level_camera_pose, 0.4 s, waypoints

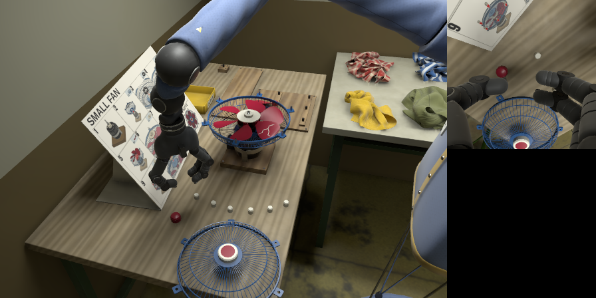R -136 685 727, 3 100 1, 89 -3 46, 36, tips 0 -30 158, 15 29 161, -15 28 160. Base. Camera 782, -3 62 78, 100 4 0
R466671432503600501589497546036t500500500i500500500m500500500 B500500500

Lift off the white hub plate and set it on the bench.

R482648452503600501589497546037t500499500
